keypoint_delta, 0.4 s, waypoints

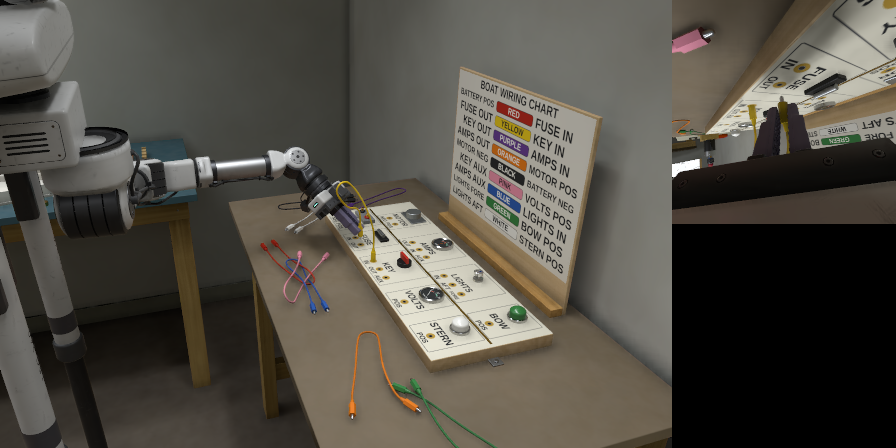R 44 627 1281, 68 64 -36, 46 0 89, 11. Base. Camera 700, 0 43 90, 100 1 0

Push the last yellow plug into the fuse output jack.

R500504500505499509495499490 B500500500
